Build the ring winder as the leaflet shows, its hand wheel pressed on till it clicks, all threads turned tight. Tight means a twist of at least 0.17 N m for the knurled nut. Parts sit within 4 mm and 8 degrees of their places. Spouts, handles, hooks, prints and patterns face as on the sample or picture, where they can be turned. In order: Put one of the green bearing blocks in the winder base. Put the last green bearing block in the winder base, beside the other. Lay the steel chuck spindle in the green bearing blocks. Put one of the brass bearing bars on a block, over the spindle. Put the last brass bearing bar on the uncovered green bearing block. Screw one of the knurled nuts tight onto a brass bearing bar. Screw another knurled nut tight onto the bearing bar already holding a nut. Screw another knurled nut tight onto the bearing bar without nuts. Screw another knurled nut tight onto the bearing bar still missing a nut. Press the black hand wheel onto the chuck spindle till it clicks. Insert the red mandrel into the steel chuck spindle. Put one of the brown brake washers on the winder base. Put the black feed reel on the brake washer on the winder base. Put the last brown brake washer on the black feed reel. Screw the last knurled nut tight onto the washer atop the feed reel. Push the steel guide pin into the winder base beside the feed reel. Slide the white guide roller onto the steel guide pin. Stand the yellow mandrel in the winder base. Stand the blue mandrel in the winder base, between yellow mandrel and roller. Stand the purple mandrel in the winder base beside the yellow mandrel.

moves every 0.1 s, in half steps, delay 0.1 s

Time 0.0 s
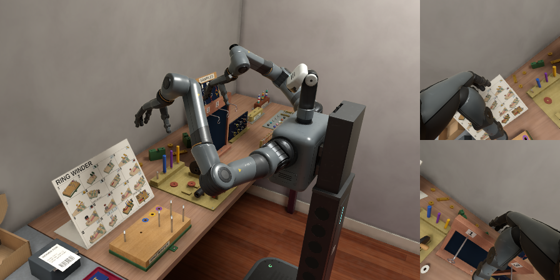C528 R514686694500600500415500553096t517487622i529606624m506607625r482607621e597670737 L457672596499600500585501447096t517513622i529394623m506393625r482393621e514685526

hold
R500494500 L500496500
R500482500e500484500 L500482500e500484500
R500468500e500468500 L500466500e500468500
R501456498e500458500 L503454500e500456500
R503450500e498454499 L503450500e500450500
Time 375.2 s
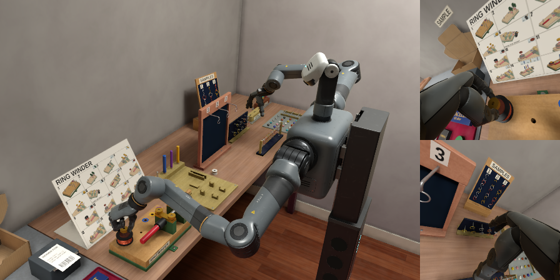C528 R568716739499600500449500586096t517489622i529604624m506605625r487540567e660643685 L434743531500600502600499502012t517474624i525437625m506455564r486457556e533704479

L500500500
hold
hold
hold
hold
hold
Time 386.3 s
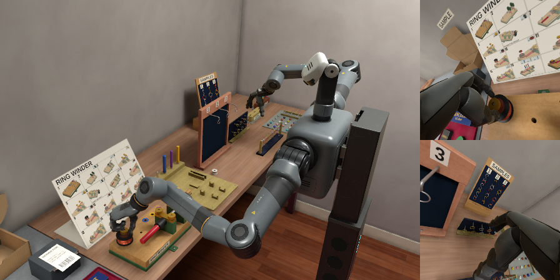C528 R568716739499600500449500586096t517489622i529604624m506605625r487540567e660643686 L434743531497600500600503502018t517477624i526430625m506456575r487460566e534704478

L487500500
L485500493t500499499
L487500485
L483500482t500494499
L478500486t501493499
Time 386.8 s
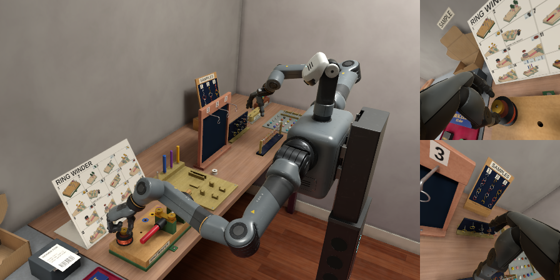C528 R568717740499600500449500586096t517489622i529604624m506605625r487540567e660643686 L431743529498600500600502502022t516481624i526430625m506456575r487460566e533704479

L474500495t501492499
L473500502t502492499
L475500513t503492499
L479500521
L489500527
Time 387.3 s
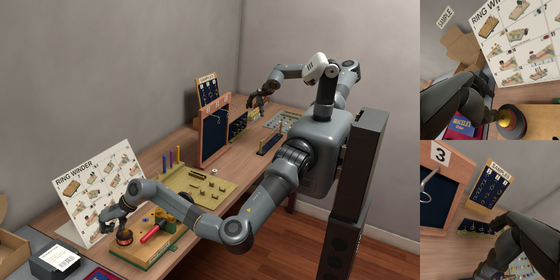C528 R568716739499600500449500586096t517489622i529604624m506605625r487540567e660643686 L425743529497600500600503502014t516473623i526430625m506456575r487460566e529703482

L500500530t502501500
L510500526t500503501
L519498517t499505501
L525500507
L523502503t498507501
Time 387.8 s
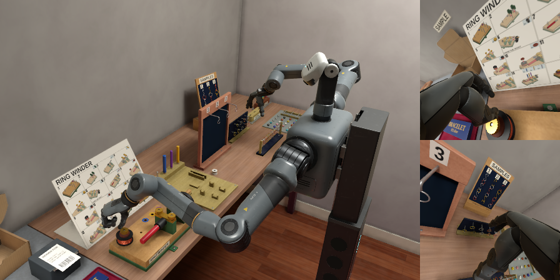C528 R568717740499600500449500586096t517489622i529604624m506605625r487540567e660643685 L426743536497600500600503502011t519471623i526430625m506456575r487460566e527705485

L505502509t497510502
R501498498 L492502517501500498500t496512502
L510500513t497510501
L537500501t500501500
L545500481t501497499e532492464
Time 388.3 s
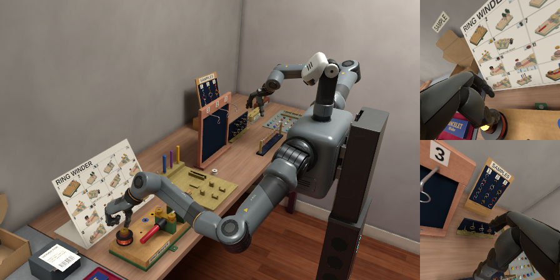C528 R568717740499600500449500586096t517489622i529604624m506605625r487540567e660643685 L429743539498600500600502502021t516481624i526430625m506456575r487460566e528706485

L536496467
L514498465
L496502472t500499500
L491502485
hold
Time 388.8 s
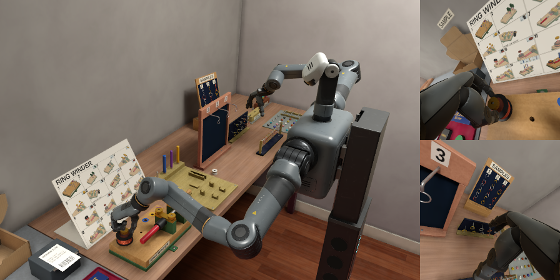C528 R568716739499600500449500586096t517489622i529604624m506605625r487540567e660643686 L435743531498600501600502502018t517477623i526430625m506456575r487460566e534704478

hold
L501500498
hold
R500500500
hold
hold
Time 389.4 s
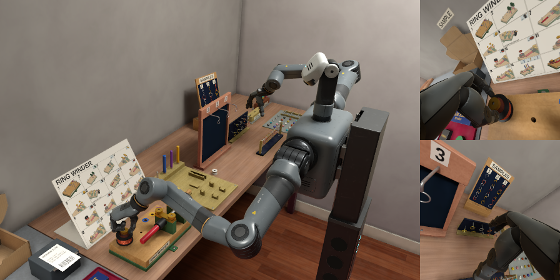C528 R568716739499600500449500586096t517489622i529604624m506605625r487540567e660643686 L434744531498600501600502502017t517477623i526430625m506456575r487460566e534704478

L493498502
L486498502
L485500493
L488500486t501497500
L485500483t501494500
L481500485t501493499
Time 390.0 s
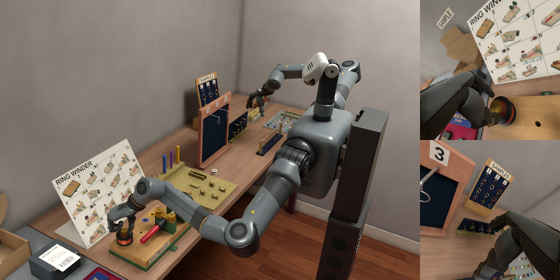C528 R568716740499600500449500586096t517489622i529604624m506605625r487540567e660643686 L432743530498600501600502502022t516482624i526430625m506456575r487460566e533704479

L478500493t501492499
L478500503t501491499
L477500510t502491499
L478498516t503492499
L484498521t505493499
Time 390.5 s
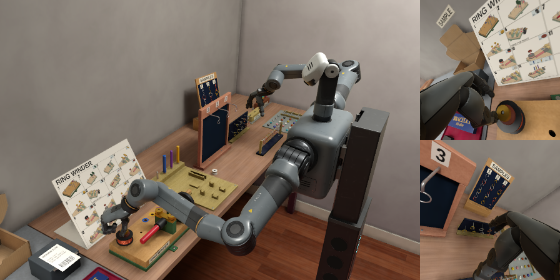C528 R568716739499600500449500586096t517489622i529604624m506605625r487540567e660643686 L426743528498600500600502502017t514476623i526430625m506456575r487460566e529703482

L490502523
L489502501t503501500
L490500477t501504501
L512498464t499505501
L541500466t498505501
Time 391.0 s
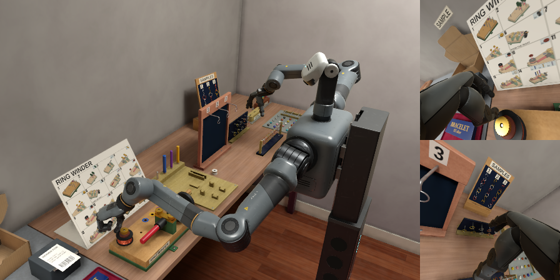C528 R568717740499600500449500586096t517489622i529604624m506605625r487540567e660643685 L423743530498600500600502502012t519472623i526430625m506456575r487460566e527704484

L557498488e542492462
R500500500 L557496514
R502502501 L532500530
L506504532
L497502520
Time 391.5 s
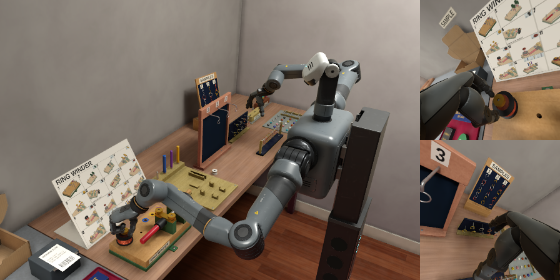C528 R568716739499600500449500586096t517489622i529604624m506605625r487540567e660643686 L435743528497600500600503502017t517477624i526430625m506456575r487460566e535703476

L498500506
hold
hold
hold
R499500502
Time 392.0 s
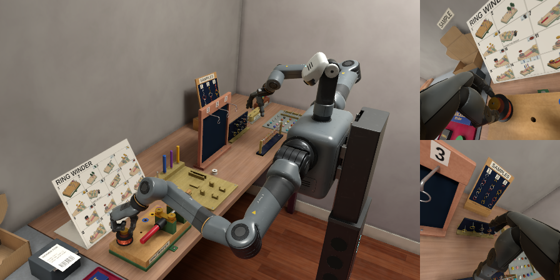C528 R568716739499600500449500586096t517489622i529604624m506605625r487540567e660643685 L434743531498600501600502502017t517477624i526430625m506456575r487460566e534704478

hold
hold
Lt500496500i500505500
Lt500494500i500507500
Li500507500
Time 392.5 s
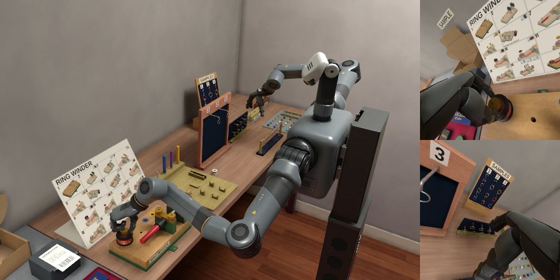C528 R568716740499600500449500586096t517489622i529604624m506605625r487540567e660643686 L434743531498600501600502502014t517475624i525432626m506456575r487460566e534704478

Lt500499499i500503499
Lt501483495i498518493m500500498r500500499
Lt503468488i497532485m500500497r500500497
L500500500500502500500t505459481i497539478
L498498499499516502500m500500497r500500497
L500498497499528502500t509460481i497538478m500500497r500500497
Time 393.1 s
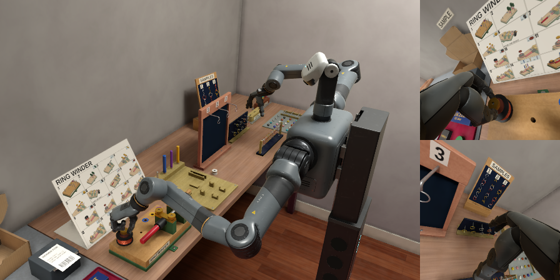C528 R568717740499600500449500586096t517489622i529604624m506605625r487540567e660643686 L434744531498600501600502502009t514472623i525437625m506456573r487460564e534704478

L498498496500534500500m500500497
L498498496500534500500m500500497r500500497
L498498496502534501500
L497498498502534501500t511461481m500500497r500499497
L497498498500536500500
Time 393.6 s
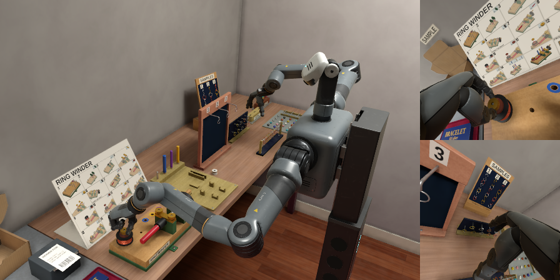C528 R568717740499600500449500586096t517489622i529604624m506605625r487540567e660643685 L434744531497600501596503473008t513471623i525437625m506456568r487460560e535699475

L498498499500536500500m500500497r500499498
L498498499500532500500
L498498499500532500500
L498498499500530500500m500499498r500499499
L500498500500528500500
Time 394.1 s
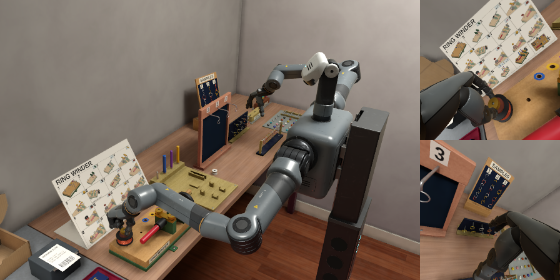C528 R568717740499600500449500586096t517489622i529604624m506605625r487540567e660643686 L434743531498600501583503445009t516472623i525436625m506456565r487459557e533695473

L502500501501522498500
L503498502501514498500
L503498502500512500500
L503498502500512500500
L503498502500510500500
